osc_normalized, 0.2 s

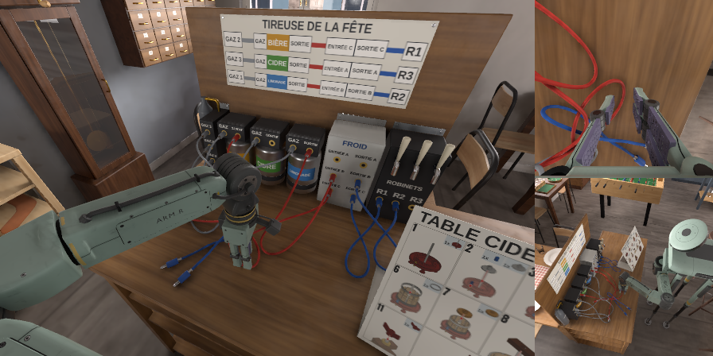R 513 206 59, -1 -1 -100, -99 -13 1, 30. Base. Camera 235 33 563, 72 30 -63, 38 -92 0

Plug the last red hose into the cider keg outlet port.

[0.000, 0.000, -0.022, 0.000, 0.000, 0.000, 0.50, 0.000, 0.000, 0.000]
